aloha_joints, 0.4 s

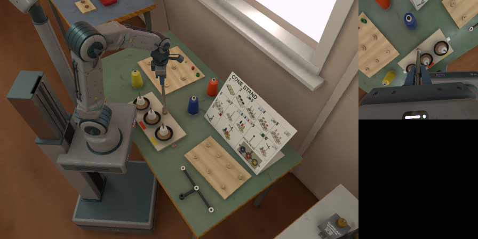R joints 1 5 49 124 -4 53 -133, 309 260 277, 0 0 -100, 6 -100 0, 15. Torso joints 497. Base. Camera 444 -636 1236, -4 58 -82, 100 6 0
[0.021, 0.085, 0.859, 2.170, -0.074, 0.916, -2.317, 0.13, 0.497, 0.000, 0.000, 0.000]

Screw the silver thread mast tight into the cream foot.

[-0.020, 0.078, 0.812, 2.173, -0.065, 0.913, -1.839, 0.00, 0.497, 0.000, 0.000, 0.000]
